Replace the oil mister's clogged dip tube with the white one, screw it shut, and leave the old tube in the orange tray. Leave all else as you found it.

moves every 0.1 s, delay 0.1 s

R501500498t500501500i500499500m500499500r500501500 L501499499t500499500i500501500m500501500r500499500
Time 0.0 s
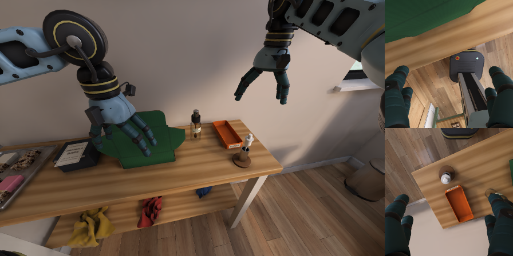C537 R551543347500600500402500519112t519434631i519566631m481566631r481434631e561516276 L455560311500600500598500481111t519566631i519434631m481434631r481566631e390524276

R490497489t500511500i500489500m500489500r500511500 L508493501t500488500i500512500m500512500r500488500
R473492475t500509503i500485504m500485504r500515504e510480481 L518483505t500488500
R466489469t500503500i500496500m500496500r500504500 L523479506t500489500i500511500m500511500r500489500
R470490471t500502499i500499499m500499499r500501499 L520482504t500489500i500511500m500511500r500489500
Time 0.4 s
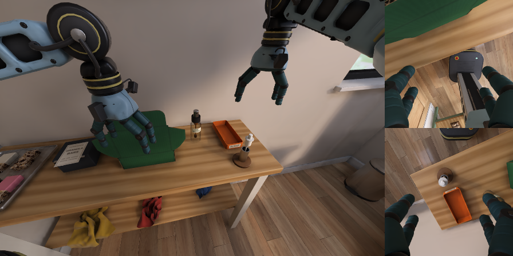C537 R547542344500600500402501519097t519443633i519555633m481555633r481445633e562514274 L458557312500600500598500481094t519555631i519444631m481444631r481556631e392522276

R481493481t500500498 L513488502t500489500i500511500m500511500r500489500
Rt500502499i500499499m500499499r500501499 Lt500497500i500506500m500506500r500494500
Rt500508502i500487502m500487502r500513502 Lt500485500i500524499m500524499r500476499
Rt500522501i500468500m500468500r500532500 Lt500497500i500505500m500505500r500495500
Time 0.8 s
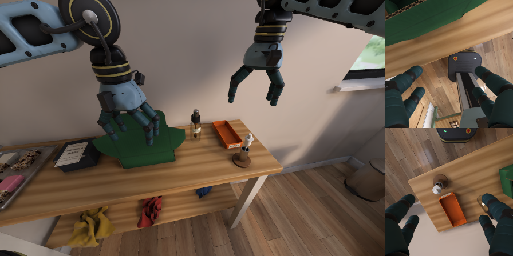C537 R541540338501600500402501519096t519444631i519555632m481555632r481445632e564509269 L462554314500600500598500481074t519545631i519455632m481455632r481546631e397518279

Rt500506501i500492501m500492501r500508501 L501499499t500483498i500523497m500523497r500477497
Rt500492498i500511498m500511498r500489498 Lt500505499i500492499m500492499r500508499
Rt500487498 Lr500509500
R501500498 Li500487500m500487500
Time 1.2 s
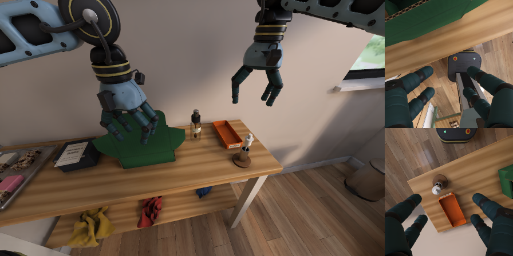C537 R540540338500600500402500519081t519449632i519547633m481547633r481453633e564509269 L462554314500600500598500481054t519537631i519466631m481466631r481534631e397517279

Lr500506500
L501499498
hold
hold
hold
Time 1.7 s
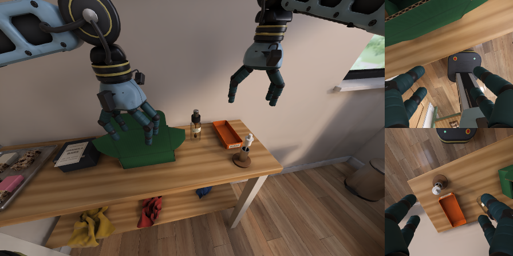C537 R540540338500600500402500519094t519445631i519555631m481555631r481445631e564509269 L462554313500600500598500481069t519543631i519457631m481457631r481543631e397517279

hold
R500497498 L501497499
R500490498e499492501 L501490499e501490500
R501481498e499483501 L501481498e501481500
R501471498e498476502 L501471498e501473500
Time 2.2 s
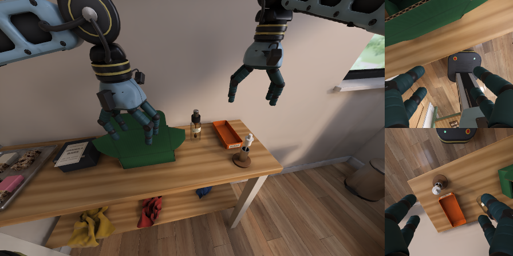C537 R540540338500600500402500519094t519445631i519555631m481555631r481445631e564509269 L462553313500600500598500481069t519543631i519457631m481457631r481543631e397517279

R501467498e497473503 L501467498e502470500
R501467498e497473503 L501466498e502469501
R501470499e498473502 L500469499e501470501
R501472499e500472501 L500472499e500472501
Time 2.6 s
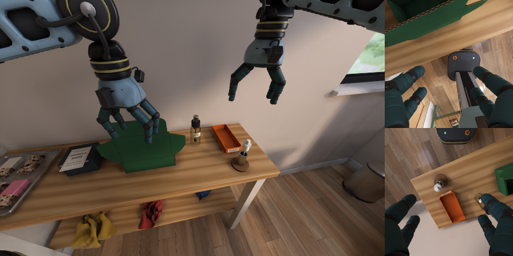C537 R540539338500600500402500519094t519445631i519555631m481555631r481445631e563509269 L462552313500600500598500481069t519543631i519457631m481457631r481543631e397517278

R501478499e503472500 L501479499e499474501
L501487499
hold
hold
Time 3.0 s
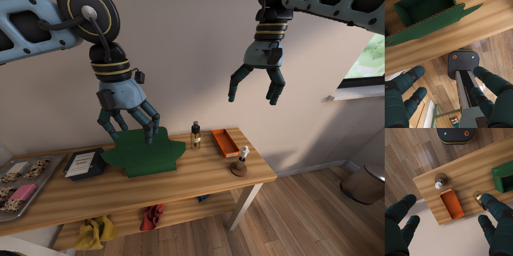C537 R540540338500600500402500519094t519445631i519555631m481555631r481445631e564509269 L462553313500600500598500481069t519543631i519457631m481457631r481543631e397517279

hold
hold
R500499498
hold
B502501498
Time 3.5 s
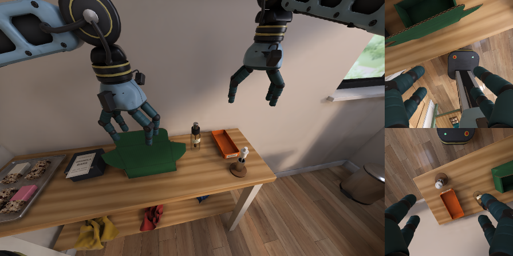C537 R540540338500600500402500519094t519445631i519555631m481555631r481445631e564509269 L462554313500600500598500481069t519543631i519457631m481457631r481543631e397517278

B510506488
B523512473
B534517460
B538519456
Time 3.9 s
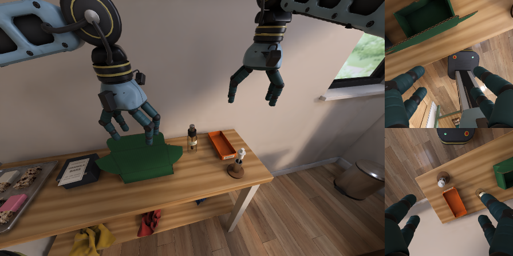C537 R540540339500600501402500519094t519445631i519555631m481555631r481445631e564509271 L462553314500600501598500481069t519543631i519457631m481457631r481543631e396517278

L500501504 B532517463
B520510477
hold
hold
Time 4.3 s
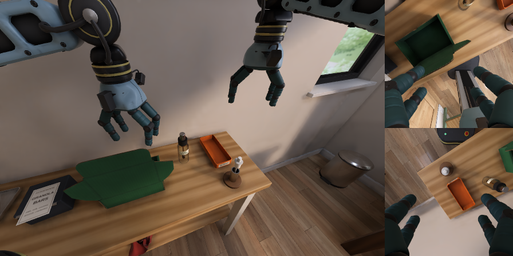C538 R541541337501600499402501519094t519445631i519555631m481555631r481445631e565508265 L462554312500600499598499481069t519543631i519457631m481457631r481543631e397517274

hold
hold
hold
hold
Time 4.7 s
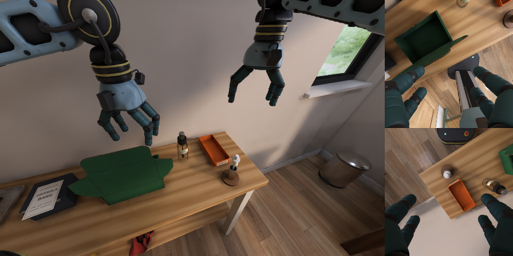C537 R540540338500600500402500519094t519445631i519555631m481555631r481445631e564509270 L462553314500600500598500481069t519543631i519457631m481457631r481543631e397517280

hold
hold
hold
hold
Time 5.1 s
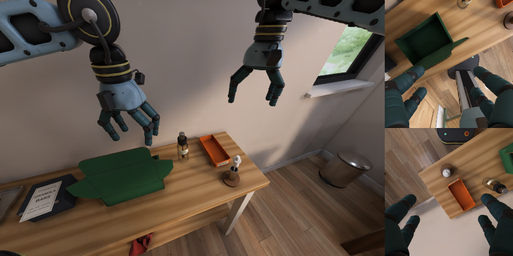C537 R540540338500600500402500519094t519445631i519555631m481555631r481445631e564508269 L462553313500600500598500481069t519543631i519457631m481457631r481543631e397517278

hold
hold
hold
hold
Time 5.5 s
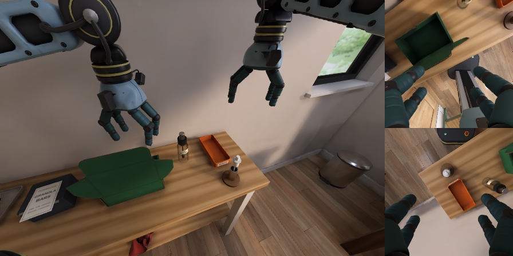C537 R540541338500600500402500519094t519445631i519555631m481555631r481445631e564509269 L462554313500600500598500481069t519543631i519457631m481457631r481543631e397517278

R499502503505483502500 L506498506500508500500
R498506510510466503500 L511497516500516500500
R497509516514452504500 L515497524500523500500
R496510518516446504500 L517498527500525500500
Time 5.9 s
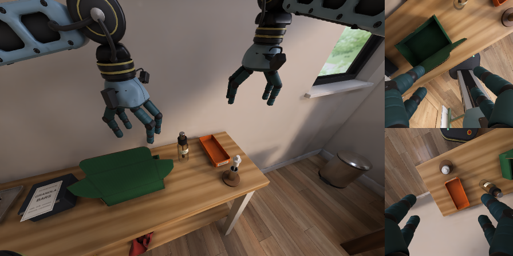C537 R540541340498600505400498500094t519445631i519555631m481555631r481445631e566509269 L464553316500600499596500472069t519543631i519457631m481457631r481543631e399517280

R494510515518444502500 L518499526501526500500
R491511512520444501500 L517499525501526500500
R489513509521445499500 L516500525501526500500e522498517
R488514507522445498500 L516501525501527500500e522499517
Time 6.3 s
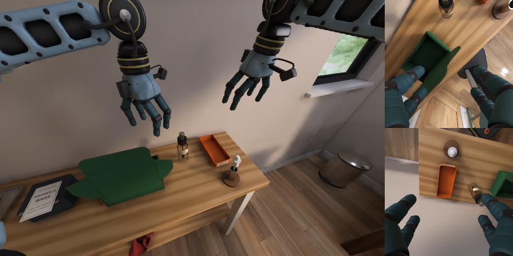C537 R537545346488597520417501444094t519445631i519555631m481555631r481445631e574510267 L469553325500600499584500446069t519543631i519457631m481457631r481543631e405516286

R486517506524446497500 L515503526501527500500e522501516
R484520504525446496500e531513495 L515505526501527500500e521503517
R482523503527447495500 L514507525501526500500
R480525501529449494500 L514508524501526500500
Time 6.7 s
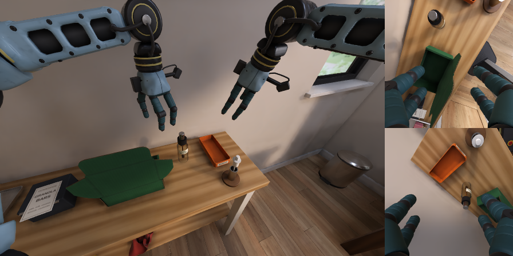C537 R532551348476591533462523410094t519445631i519555631m481555631r481445631e584513266 L474554333500600500566500425069t519543631i519457631m481457631r481543631e411516291

R478528499531450493500 L513510523501526500500
R476531498533451492500 L512512522500526500500
R474536497535453490500 L511514521500526500500
R473539497537455489500 L511515520500527499500
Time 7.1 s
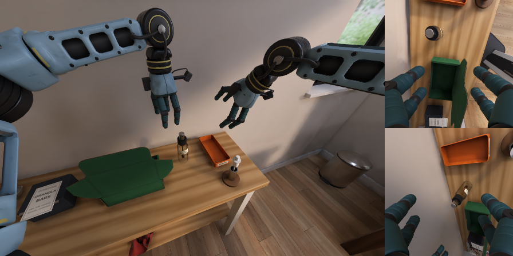C537 R525560349462581545514553416094t519445631i519555631m481555631r481445631e593519265 L478557341499600500542500409069t519543631i519457631m481457631r481543631e417519296

R471542496539457488500 L509517519501527499500
R471545496540459488500 L508518517501527499500
R471548496542463487500e506521508 L507519516501526500500
R471550495543467487500e503524512 L506519514501525500500e511509509
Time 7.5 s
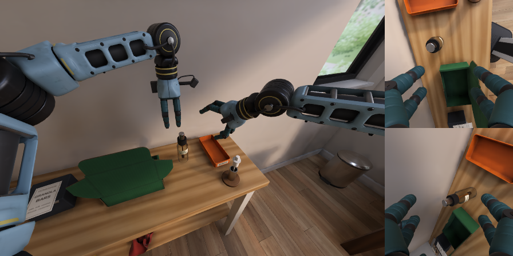C537 R516572349449566555553575459094t519445631i519555631m481555631r481445631e599527266 L481562347500600500514500401069t519543631i519457631m481457631r481543631e421522300

R471552493543470486500e507545516 L506519513500524500500
R471552491543472486500 L505519512500523500500
R474550492541477486500 L505518511500522500500
R479546494539482487500e508596508 L504517510501520500500e506508506
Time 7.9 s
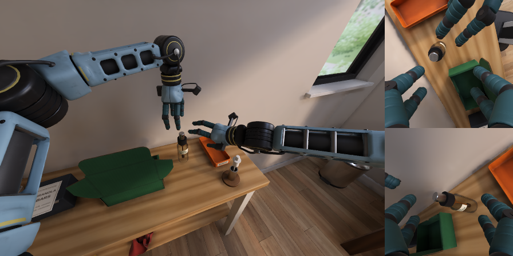C537 R507587348438548563569571514094t519445631i519555631m481555631r481445631e601539270 L482568351500600500489500401069t519543631i519457631m481457631r481543631e424525303

R482542496537487489500e503604498 L504515508501518500500e505509506
R484540496536490489500e494619483 L503514508501517500500e506509506
R487539497534493489500e482631467 L503514508500518500500e508510507
R491539498533497488500e468631451 L503516509500519500500
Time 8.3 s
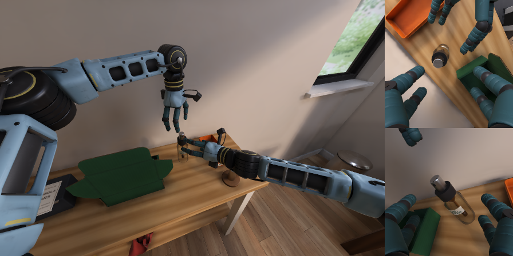C537 R500599347432530567571548551094t519445631i519555631m481555631r481445631e603569271 L484573354500600500469500405069t519543631i519457631m481457631r481543631e425528304

R496542499534500487500e453622438 L504517510500521500500
R498547499536502486500e444603432 L505519511500522500500
R499544498532503487500e449574441 L504517510501520500500
R500535498524503491500e461546458 L503513507501515500500
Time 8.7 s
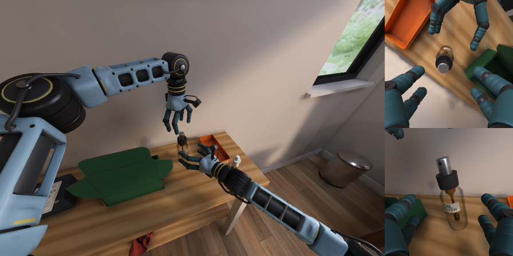C537 R497610346433513573574516566094t519445631i519555631m481555631r481445631e592606256 L485579358500600500448500414069t519543631i519457631m481457631r481543631e428531306

R500522498515503494500e476524475 L502507504501510500500
hold
L501501500500502500500
hold
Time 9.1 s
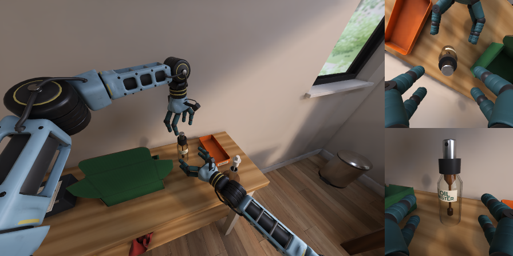C537 R497617346435505576576500565094t519445631i519555631m481555631r481445631e582617246 L486582360500600500439500421069t519543631i519457631m481457631r481543631e430533308

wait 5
R500499498
hold
hold
hold
R495502506t500506501i500496500m500496500r500504500 L501510498t500494500i500506500m500506500r500495500
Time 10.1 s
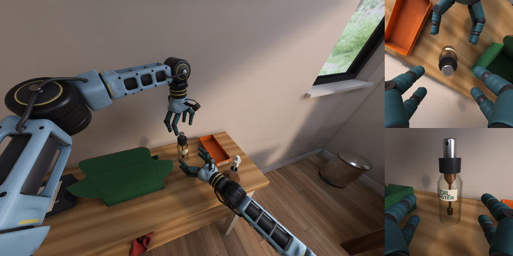C537 R497618346436505576576500565094t519445631i519555631m481555631r481445631e582618245 L486582360500600500439500421069t519543631i519457631m481457631r481543631e430533308

R490504513t500506501 L501521498
R486504518t500505500i500496500m500496500r500504500e483500517 L501529499t500494500r500495500
R485503519t500503500i500496500m500496500r500504500e481500517 L501531499t500495500i500505500m500505500r500495500
R485502518t500503500i500496500m500496500r500504500e480499516 L501530499t500495500i500505500m500505500r500495500
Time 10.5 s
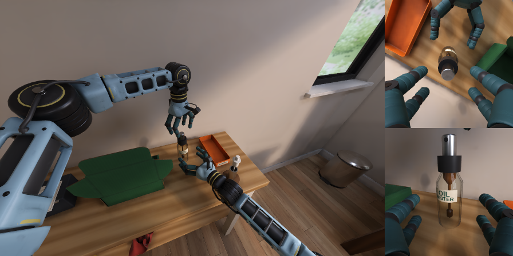C537 R495619349436505576576500565085t519451632i519552631m481552631r481448631e579617248 L486586360500600500439500421059t519537631i519462631m481462631r481539631e429535308

R486501516t500504500i500496500m500496500r500504500e481498515 L500529498t500495500i500505500m500505500r500495500
R486501516500500500500i500496500m500496500r500504500e481498515 L500529498t500495500i500505500m500505500r500495500
R486501515t500504500i500496500m500496500r500504500e482497514 L500528498t500495500i500505500m500505500r500495500
R489500512t500504500i500496500m500496500r500504500e485498512 L500522499t500495500i500505500m500505500r500495500
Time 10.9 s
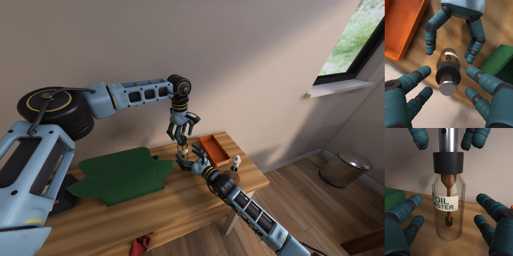C537 R490619355435505576576500565077t519455631i519547631m481547631r481453631e573617253 L486596360500600500439500421048t519531631i519467631m481467631r481533631e428538309

R492499508t500504500i500496500m500496500r500504500e489498508 L500514499t500495500i500505500m500505500r500495500
Rt500504500i500496500m500496500r500504500e493499504 L500507499t500495500i500505500m500505500r500495500
Rt500504500i500496500m500496500r500504500 Lt500496500i500505500m500505500r500495500
Rt500504500i500496500m500496500r500504500 Lt500496500i500505500m500505500r500494500
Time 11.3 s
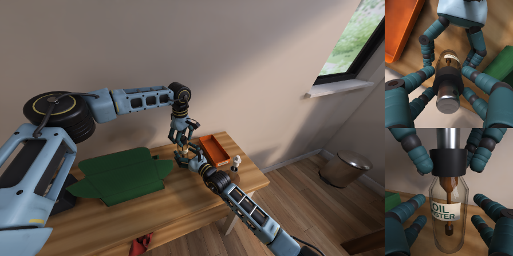C537 R487619358435505576576500565068t519459631i519543631m481543631r481457631e569617255 L486602360500600500439500421036t519525631i519473631m481473631r481528631e428540310

Rt500504500i500496500m500496500r500504500 Lt500496500i500505500m500505500r500494500
Rt500505500i500495500m500495500r500505500 Lt500496500i500505500m500505500r500494500
Rt500505500i500495500m500495500r500505500 Lt500496500i500505500m500505500r500494500
Rt500505500i500495500m500495500r500505500 Lt500501500i500499500m500502500r500494500
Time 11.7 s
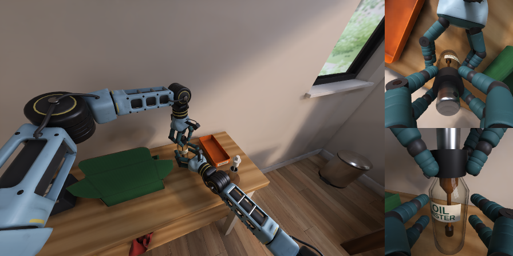C537 R487619359435505576576500565058t519464631i519538631m481538631r481462631e569617255 L486602360500600500439500421026t519520631i519478631m481478631r481521631e428541310

Rt500505500i500495500m500495500r500505500 Lt500494498i500510497m500509497r500490497
Rt500500499i500495500m500495500r500505500 Lt500482493i500528488m500527488r500473487
Ri500500499m500500499r500505500 Lt500477490i500535482m500534482r500467482
Rt500507499i500492499m500492499r500508499 Lt500480491
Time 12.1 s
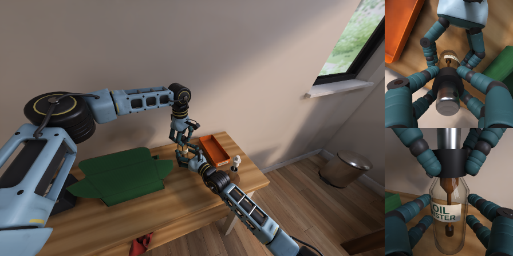C537 R487619359435505576576500565051t519467631i519534631m481534631r481467631e569617255 L486602360500600500439500421021t519518630i519480631m481481631r481518631e428541310

Rt500521495i500472492m500472492r500527492 Li500532483
R501499498t500531489i500456482m500456482r500543481 L500498498
Rt500534486i500451476m500452476r500547476
Rm500452476 Lt499479490i500534481m500533482r500467481
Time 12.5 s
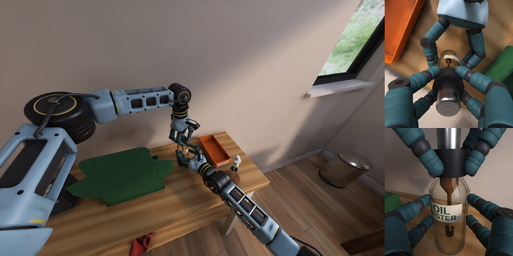C537 R487619359435505576576500565047t519470630i519533631m481533631r481469631e569617255 L486602360500600500439500421019t520517630i519481630m481482630r481517631e428541310

Rt500532487 Lt499477488i500537477m500536478r500464477
Lt499474486i500541473m500540474r500461473
Lt499473485i500542471m500541472r500459471
L500498498
L500498498500501500500
L500499498500499500500
L500502498500495500500
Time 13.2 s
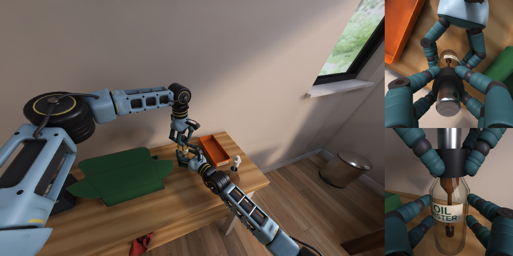C537 R487619358436505576576500565046t519470630i519533631m481532631r481470631e569617255 L486602359500600500439500421018t520516629i519481630m481482630r481516630e428541310

L500503498500487500500
L499502498500478500500
L499502499500468500500
L499502499500457500500
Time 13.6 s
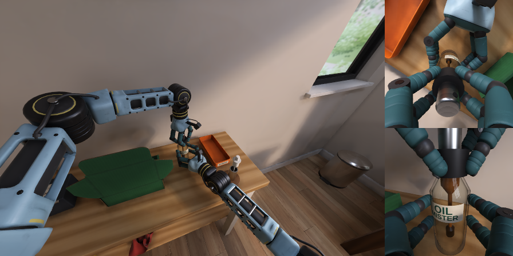C537 R487620358435505576576500565046t519471630i519533631m481533631r481471630e569617255 L486603360500600501451501413018t520516629i519482630m481482630r481516630e428541310

L499502499499446500500
L499502499499434500500e505494499
L499501499499426500500
L499500499500421500500
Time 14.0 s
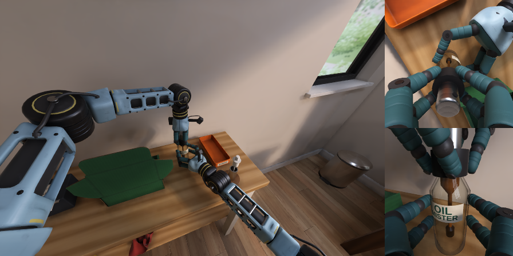C537 R487619359435505576576500565046t519471630i519533631m481533631r481471630e570616256 L487602360500600500505500400018t520516629i519482630m481483630r481516630e428540310

L499500499500419500500
L499499499500419500500
L499498499500419500500e505491498
L499497499500419500500
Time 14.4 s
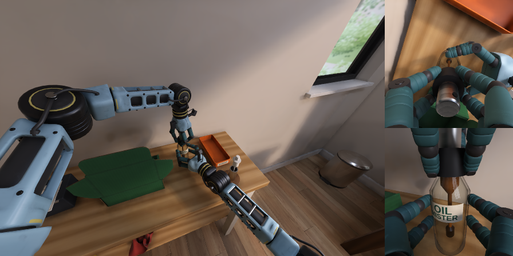C537 R487619359435505576576499565046t519471630i519533631m481533631r481471630e569617256 L486602360500600500578500438018t520516629i519482630m481483630r481516630e429537309

L499497499500419500500
L499497499500419500500e506489497
Re499501499 L499497498500419500500t498474486i501542471m501541472r501460471
L499497498500419500500
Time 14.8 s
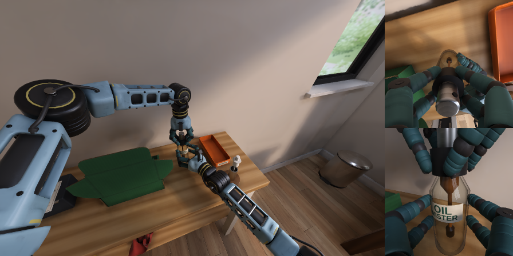C537 R487619358435505576576499565046t519471630i519533631m481533631r481471630e569617255 L486602359500600500598500518018t520516629i519482630m481483630r481516630e430534308

R502500498 L500498498500418500500e504496499
L500498499500418500500i501541472m501541472r501460472
L499498499500418500500i501541472m501541472r501460472
L499498499500419500500i501541471m501541471r501460471e502500500
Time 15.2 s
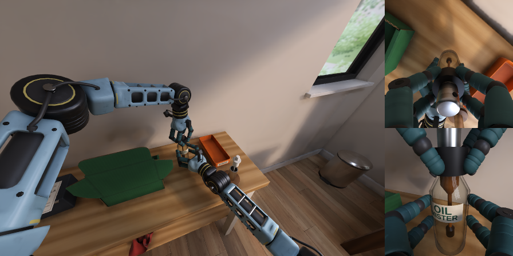C537 R487619358435505576576499565046t518471630i519533631m481533631r481471630e569617255 L487602359501600500550499586018t520516629i519482630m481483630r481516630e431532307

L499497498500419500500i501542471m501541471r501460471
Rt500531488i500452475m500451475r500544477 L499497498499419500500i501542471m501541471r501460471e500503501
L499497498499419500500i501542471m501541471r501460471
L499498499499419500500i501542471m501541471r501460471e501503502
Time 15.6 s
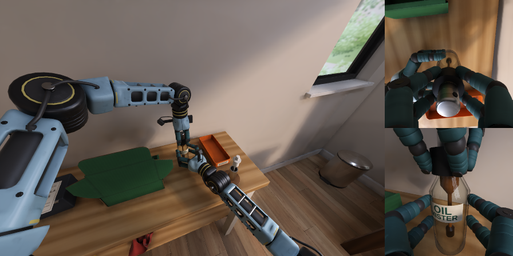C537 R487619358435505576576499565046t518471630i519533631m481533631r481470630e569617255 L487601359501600500468500595018t519516629i519482630m481482630r481516630e432531307

R501500499499500501500 L499498499500419501500i501542471m501541471r501460471
L499498498500419501500i501542471m501541471r501460471
L499497498500419500500i501542471m501541471r501460471
L500497498500419500500i502542471m502541471r502460471
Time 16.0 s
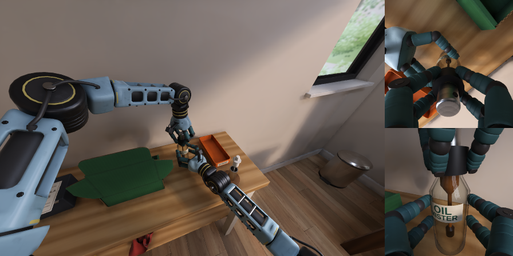C537 R487619358435505576576499565046t518471630i519533631m481533631r481470630e569617255 L486602359500600500407500538018t519516629i519482630m481482630r481516630e432531307

L500497498500431500500i502542471m502541471r502460471
L500498499499454500500i502542471m502541471r502460471
Li502542471m502541471r502460471
L499498499500490500500i502542471m502541471r502460471
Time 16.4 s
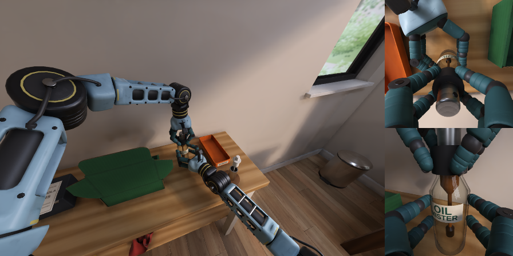C537 R487619358435505576576500565046t518471630i519533631m481533631r481470630e569617255 L486602359500600500404501472018t519516629i519482630m481482630r481516630e434528306

R501500499 Li502542471m502541471r502460471
Li502542471m502541471r502460471
Li502542471m502541471r502460471
Li502542471m502541471r502460471
Lt499486495i501524489m501524489r501477489
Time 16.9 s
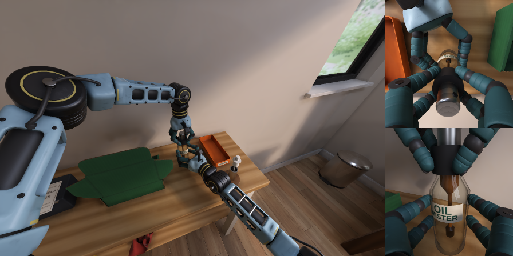C537 R487619358435505576576500565046t518471630i519533631m481533631r481470630e569617255 L486602359501600500406501467019t519516629i519481630m481482630r481516630e434528306

Lt500501500i500501500m500501500r500501500
Lt500502500i500498500m500498500r500502500
Lt500504500i500497500m500497500r500504500
L500498498500513501500t500508500i500494500m500493500r500509500
L500499499500536500500t499509501i500493500m500492500r500511500
L501499499500558500500t499506501i500493500m500493500r500507500
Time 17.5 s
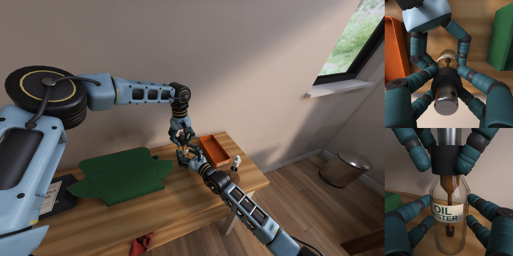C537 R487619358435505576576500565046t518471630i519533631m481533631r481470630e569617255 L486601359500600500405500469029t520521630i519476631m481477631r481521631e434528306

L500500499500572500500i500497500m500497500
Rt500530489 L500499499500578500500i500499500
L500500498501580500500i500501500m500501500
L500499499501581500500t500501500
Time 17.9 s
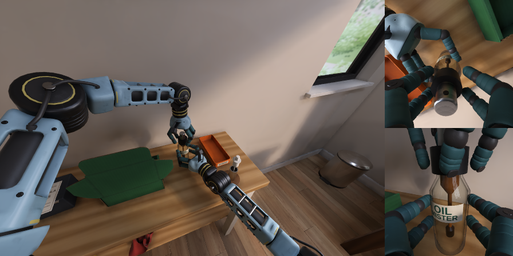C537 R487619358435505576576500565046t518471630i519533631m481533631r481470630e569617255 L486601360500600500406500534040t519527631i519471631m481471631r481528631e432531307

L500500499501581500500
L500499499501582501500
L500500499501582501500e499509503
L500499499500582501500
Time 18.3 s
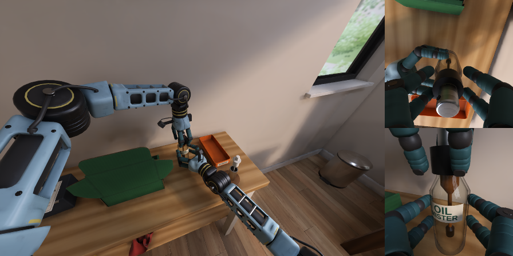C537 R487619358435505576576500565046t518471630i519533631m481533631r481470630e569617255 L486601360501600500465500594040t519528631i519471631m481472631r481528631e430535308

L501499498500581500500
L501499499500581500500
L500499498500581500500
L500500499501581500500
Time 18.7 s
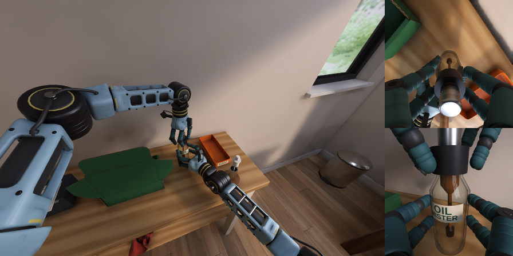C537 R487619358435505576576500565046t518471630i519533631m481533631r481470630e569617255 L486601360500600500549500587040t519528631i519471631m481472631r481528631e429537309

L500500499501581500500e499506502
L500500499501581500500
L500499499500582500500
L500499498500582500500
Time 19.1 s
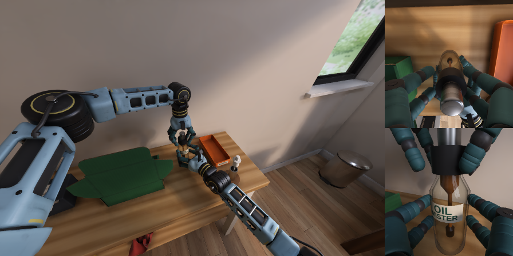C537 R487619358435505576576500565046t518471630i519533631m481533631r481470630e569617255 L486601360500600500598500519040t519528631i519471631m481472631r481528631e428540310

L500499499500582500500
L500499498500581500500
L500499499501581500500e501505502
L500500499500581500500
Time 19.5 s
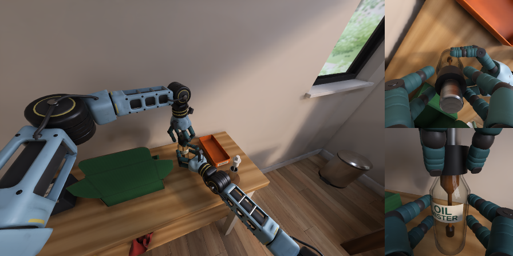C537 R487619358435505576576500565046t518471630i519533631m481533631r481470630e569617255 L486601359500600500577500437040t519528631i519471631m481472631r481528631e427542310

L500499499501581500500
L500499499500581500500
L500500499500582500500
L501500499500569500500
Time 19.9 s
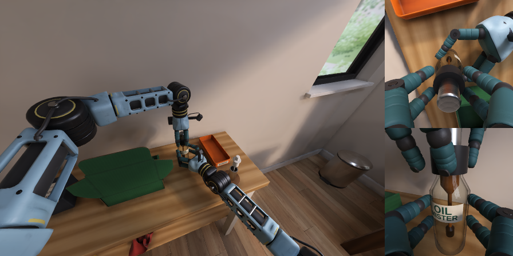C537 R487619358435505576576500565046t518471630i519533631m481533631r481470630e569617255 L486601359500600500502500400040t519528631i519471631m481472631r481528631e427544310

L501500499500546500500
hold
hold
hold
